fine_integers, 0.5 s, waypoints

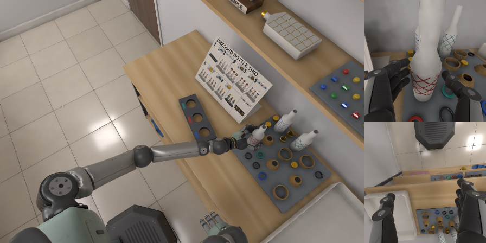R 458 -161 312, 0 0 -100, 0 100 0, 126, tips 0 -75 145, 23 74 147, 0 74 147, -23 74 147. L 905 91 107, 92 -18 -34, -20 -98 0, 68, tips 0 45 145, 23 -41 147, 0 -41 147, -23 -41 147. Base. Camera 389 -69 1155, 21 38 -90, 85 -53 -3
45777,-16053,31183,-3,-31403,4,12610,0,-7529,14510,2303,7361,14675,0,7361,14675,-2303,7361,14675,90512,9107,10688,24708,-2461,17376,6799,0,4467,14526,2303,-4102,14675,0,-4102,14675,-2303,-4102,14675,0,0,0

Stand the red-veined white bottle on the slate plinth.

45783,-16049,31178,-3,-31413,3,12610,0,-7528,14510,2303,7360,14675,0,7360,14675,-2303,7360,14675,90719,9118,10765,24731,-2453,17374,3934,0,2465,14253,2303,-2697,14542,0,-2783,14549,-2303,-2730,14543,-1,1,-1
